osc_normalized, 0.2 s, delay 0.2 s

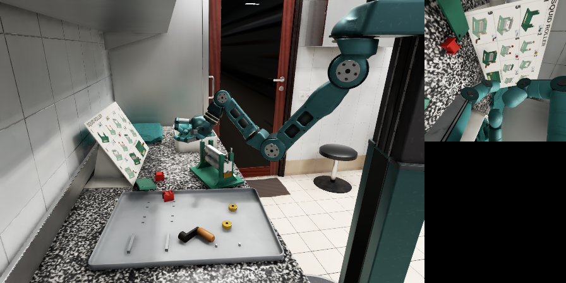R 656 -88 1025, 89 -9 -44, 33 -54 78, 10, tips 0 0 153, 17 10 113, -17 10 113. Base. Camera 334 875 1358, 17 -93 -33, -98 -18 1

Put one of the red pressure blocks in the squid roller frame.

[0.112, 0.073, -0.008, -0.283, -0.037, 0.250, 0.86, 0.000, 0.000, 0.000, 0.000, 0.000, 0.000, 0.000, 0.000, 0.000, 0.000, 0.000, 0.000]
